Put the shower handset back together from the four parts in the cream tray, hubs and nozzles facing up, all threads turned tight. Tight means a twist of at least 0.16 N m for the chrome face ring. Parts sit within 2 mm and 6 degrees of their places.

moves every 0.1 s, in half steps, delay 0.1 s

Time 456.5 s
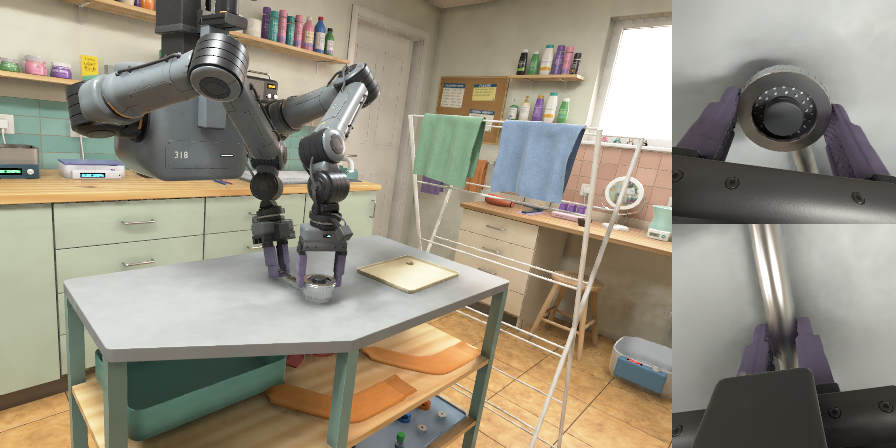C513 R475594494524594476429500430024e444482456 L499588469500600500402500480074e510477531

L502500499498602501500e503500503
L500500500499602498500e501500502
L499500498499602498500e501500502
L499500498498602501500
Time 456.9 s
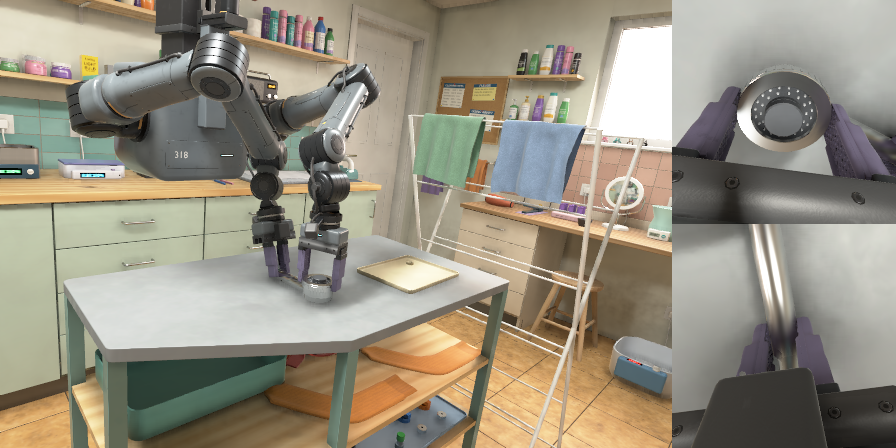C513 R475594494524594476429500430024e444482456 L499588469500600500416500554074e511477531

L499500498498602501500e498496501
L500500500499602498500e503500503
L500500500500602500500e503500503
L500500500500602500500
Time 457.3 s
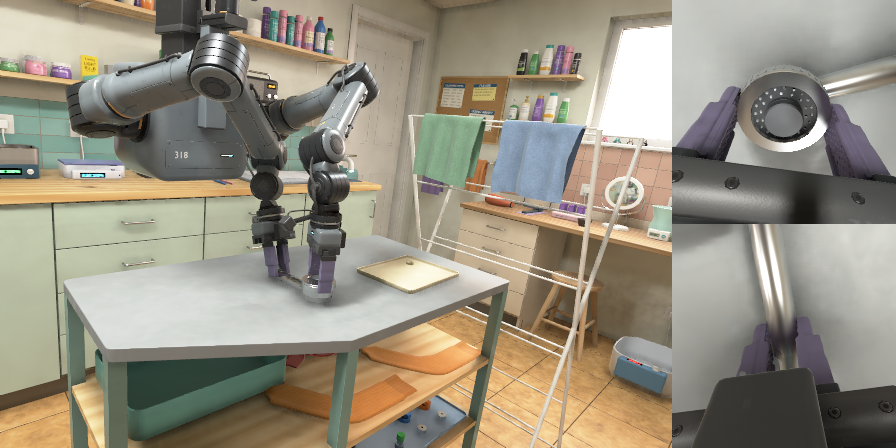C513 R475594494524594476429500430024e444482456 L499588469500600500479500598074e510476531

L500500500498580501500
L499500498498538501500
hold
hold
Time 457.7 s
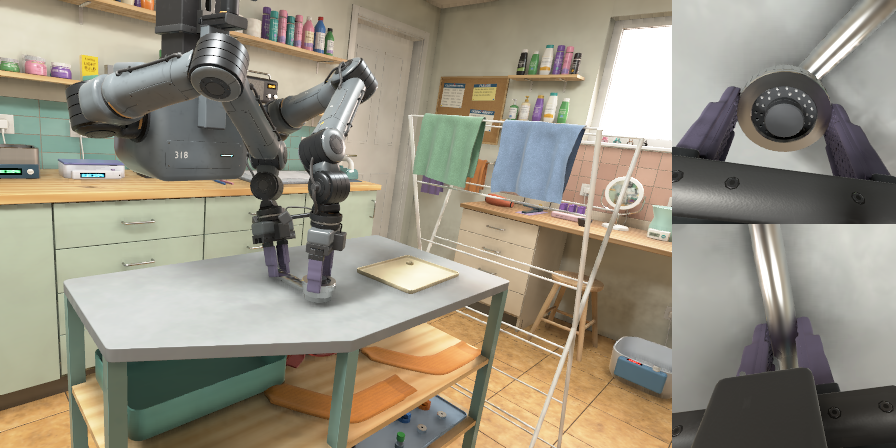C513 R475594494524594476429500430024e444482456 L499588469500600500524500597074e508474530

hold
L500500500500500500510
hold
hold
hold
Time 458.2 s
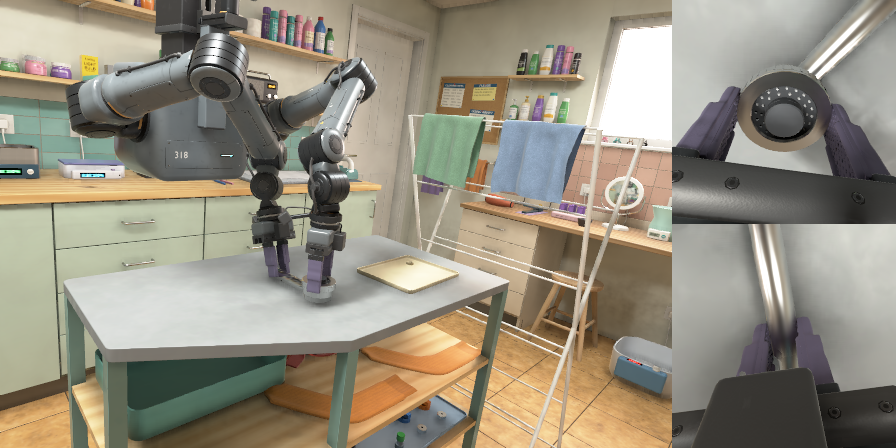C513 R475594494524594476429500430024e444482456 L499588469500600500525499597074e508474530

hold
hold
L500498500500476500500
L500498500500432500500
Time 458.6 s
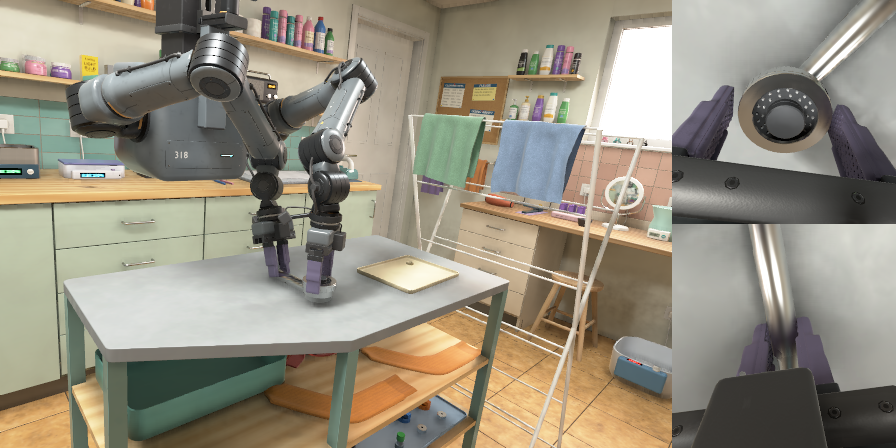C513 R475594494524594476429500430024e444482456 L499588469500600500522500598084e508474530

L500500500500404500500
L500502500500396500500
L500502500500396500500
L500500500500396500500
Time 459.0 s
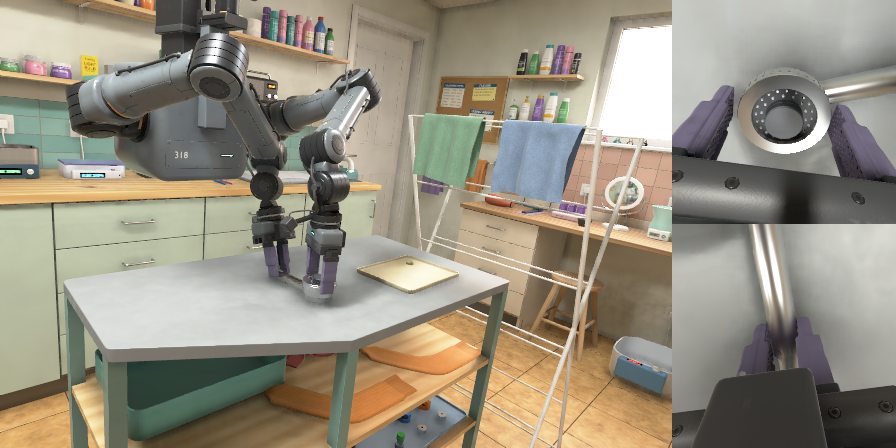C513 R475594494524594476429500430024e444482456 L499588469500600500453500588084e512479532

L500500500500396500500
L500500500500394500500
L503500500500394500500
L500500500500396500500e511520507
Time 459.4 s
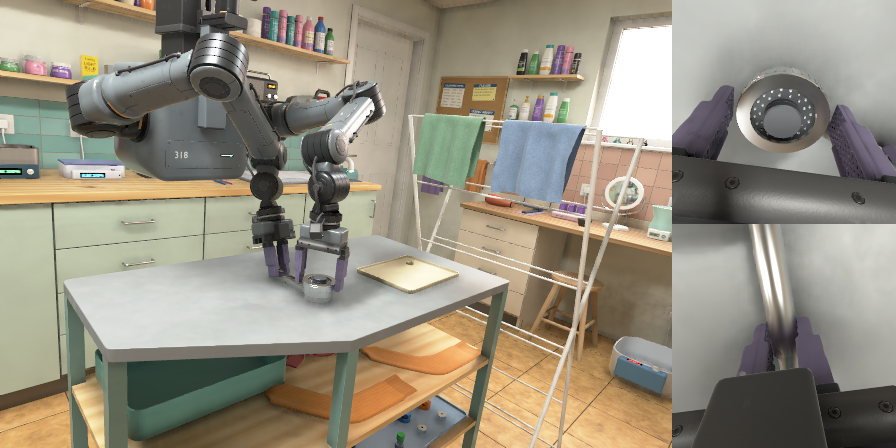C513 R475594494524594476429500430024e444482456 L499588469500600500404500527084e516486534

L500500500500396500500
L500500500500396500500
L500500500500394500500e504512502
L500500500500396500500e500500500
